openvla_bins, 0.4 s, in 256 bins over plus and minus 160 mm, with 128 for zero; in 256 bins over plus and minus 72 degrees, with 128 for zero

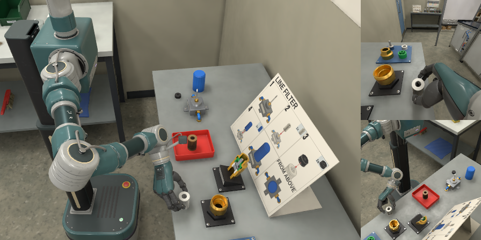R 7 257 1052, 53 69 50, -23 68 -70, 48, tips 15 16 124, 23 78 125, 6 78 125, -10 40 66, -22 39 60. Base. Camera 968, 1 -71 -70

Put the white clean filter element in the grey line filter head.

128 128 128 128 128 128 75 128 138 128 128 119 128 128 120 128 128 128 128 128 128 128 128 128 128
